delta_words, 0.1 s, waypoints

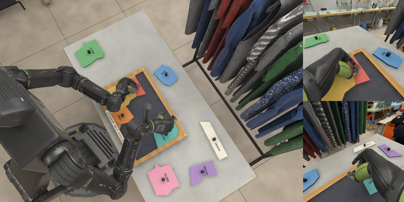R 80 1224 336, 21 76 61, 94 0 -34, 17, tips 15 24 125, 15 69 126, 7 43 74, -10 40 66, -22 39 60. L -85 1302 518, 56 81 21, 32 2 -95, 4, tips 16 -33 125, 16 -59 126, 7 -44 66, -10 -42 58, -22 -41 53. Base. Camera 1336, 0 95 32, 100 0 0

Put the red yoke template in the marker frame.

R up 1 tipaway 0 open 1t500500500i500500500m500500500r500499498l500500500 L left 1 tipaway 0 open 4t500503500i500497500m500500500r500501501l501501500 B500500500
